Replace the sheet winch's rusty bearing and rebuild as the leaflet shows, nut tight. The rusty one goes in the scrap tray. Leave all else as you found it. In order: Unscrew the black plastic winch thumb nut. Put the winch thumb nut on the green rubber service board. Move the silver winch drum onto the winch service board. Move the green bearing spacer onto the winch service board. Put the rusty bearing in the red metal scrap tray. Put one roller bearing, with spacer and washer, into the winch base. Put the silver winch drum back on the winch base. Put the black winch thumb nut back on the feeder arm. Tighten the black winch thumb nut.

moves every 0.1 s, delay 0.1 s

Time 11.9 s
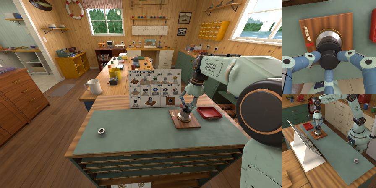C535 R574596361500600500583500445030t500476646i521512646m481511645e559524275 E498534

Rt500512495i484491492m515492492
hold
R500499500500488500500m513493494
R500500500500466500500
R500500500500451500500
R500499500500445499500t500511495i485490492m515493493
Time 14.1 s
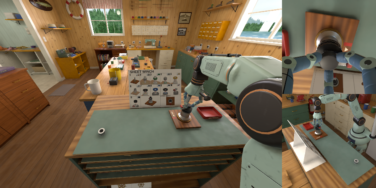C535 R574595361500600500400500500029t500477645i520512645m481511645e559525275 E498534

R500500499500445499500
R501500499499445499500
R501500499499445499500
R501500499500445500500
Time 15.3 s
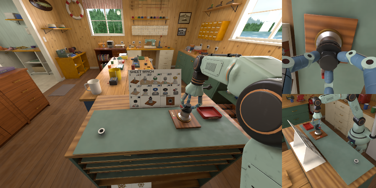C535 R574595361500600500462500407036t500473646i522514646m478513646e559524275 E498534

R500496501500525500500
R500498500500540500500
R500500500500550500500t500499500i501500500m499500500
R500500500500553500500
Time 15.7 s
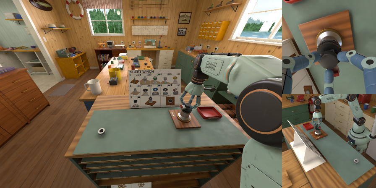C535 R574594361500600500420500441035t500474646i522513646m478513646e559524275 E498534

R500500500500552501500i502501500m498501500
R500500500500553501500t500499500
R500500500500552500500t500498501i502501501
R500500500500553500500
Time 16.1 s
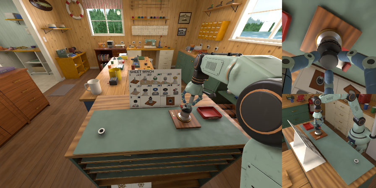C535 R574594361500600500401500515039t500473646i524514646m476514646e559525276 E498534

R500500500500553501500m499501501
R500500500500553501500
R500500500500552500500
R500500500500554500500
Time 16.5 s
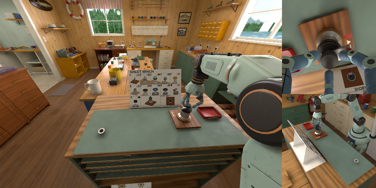C535 R574594361500600500441500581041t500471647i525515647m475515647e559525276 E498534

R500500500501554501500
R500500500501552501500
R500500500500553501500
R500500500500553500500
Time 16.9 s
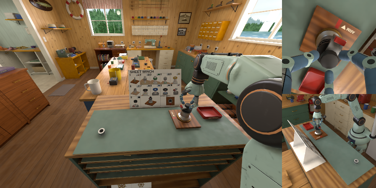C535 R574594361500600500516500599041t500471647i525515647m475515647e559524275 E498534

R500500500500554500500
R500500500500553501500
R500500500500553501500
R500500500500552500500
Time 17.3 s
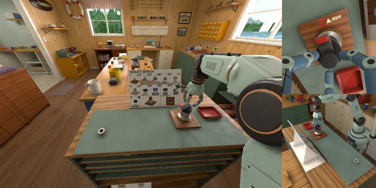C535 R574594361500600500582500557041t500471647i525515647m475515647e559525276 E498534

R500500500500554500500
R500500500501553501500
R500500500501554501500
R500500500500552500500
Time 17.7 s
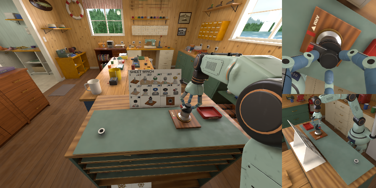C535 R574594361500600500598500481041t500471647i525515647m475515647e559524275 E498534

R500500500500553500500
R500500500500553500500
R500500500500553501500
R500500500500552501500
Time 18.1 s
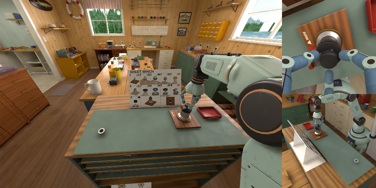C535 R574594361500600500546500411041t500471647i525515647m475515647e559525276 E498534

R500501500500545500500
R500503500500531500500
R500504500500518500500
R500502500
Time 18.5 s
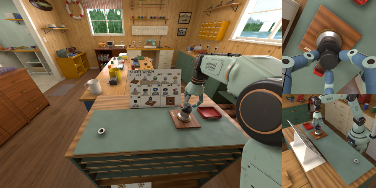C535 R574595361500600500507500400041t500471647i525515647m475515647e559525276 E498534

hold
R500500500500500500500
R500500500t500506500i496497500m505497500
hold
Rt500506500i496497500m505497500
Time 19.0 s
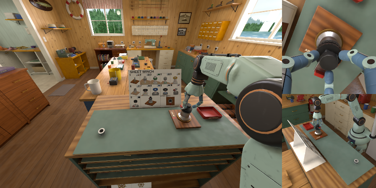C535 R574595361500600500506500400037t500474647i523514647m477514647e559525276 E498534

Rt500501500i495497500m505497500
Rt500502499i499500500m502499499
Rt500509496i491495496m510494495
Rt500516493i483490491m518489490
Rt500521491i477487487m524486486
Rt500520491
hold
Rt500516493i482489490m519487489
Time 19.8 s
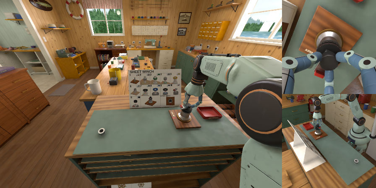C535 R574595361500600500506500400030t500477647i520511646m480512646e559525276 E498534

Rt500513495i485491493m516489492
Ri485491492
R500500500500488500500t500513495i486491493m515490493
R500500500500468500500t500513495i487492493m514490493
R500500500500453499500t500512495i488492494m514491493
R500500500500449499500t500513495i487491494m515491493
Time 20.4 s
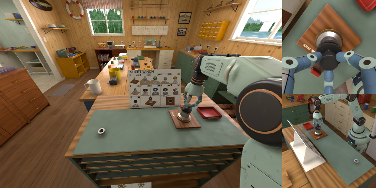C535 R574595361500600500554500416030t500477647i519512646m480511647e559525276 E498534

R500500500500449500500t500514494i486490493m517491492
R500500500500447500500t500515494i484489492m518490491
R500500500500448499500t500516493i483489491m519489490
R500500500500448499500i484489491m518489490
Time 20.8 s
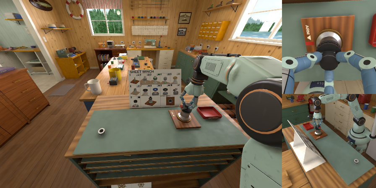C535 R574595362500600500595500469029t500477647i520512646m480512647e559525276 E498534

R500500500500448500500
R500500500500448500500t500515494
R500500500500449499500
R500500500500448499500
